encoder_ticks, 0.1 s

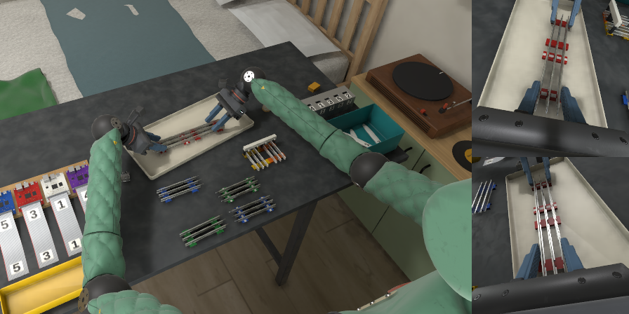R joints 52 12 -35 52 -99 84 -79, 982 -33 30, -9 75 -66, 99 12 0, 38. L joints 44 23 -32 67 -98 78 -68, 959 165 30, 9 -74 -67, -99 -12 0, 38. Torso joints 725. Camera 43 385 1058, 57 -32 -76, -41 -91 7
2639,2180,1649,2642,924,3002,1152,38,2553,2315,1685,2806,933,2935,1273,38,725

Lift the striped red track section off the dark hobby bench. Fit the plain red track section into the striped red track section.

2639,2180,1649,2641,924,3002,1152,54,2553,2315,1685,2805,933,2935,1273,54,725
